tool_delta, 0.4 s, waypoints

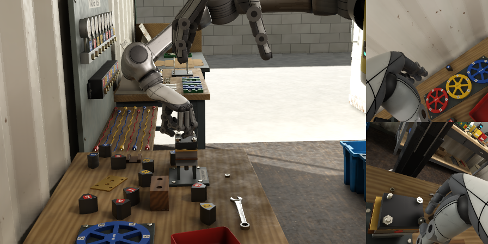R -21 367 1260, 0 100 1, 89 0 -46, 9, tips 17 33 122, 18 69 124, 7 47 80, -11 43 71. L 60 83 730, 0 100 0, 100 0 2, 104, tips 9 10 133, 25 -112 135, 6 -113 135, -11 -113 131. Base. Camera 1349, 0 25 97, 100 2 0

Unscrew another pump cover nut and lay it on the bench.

R502498501500499608501t500500500i500499500m500500500r500500500 L500500500500500500500 B500500500
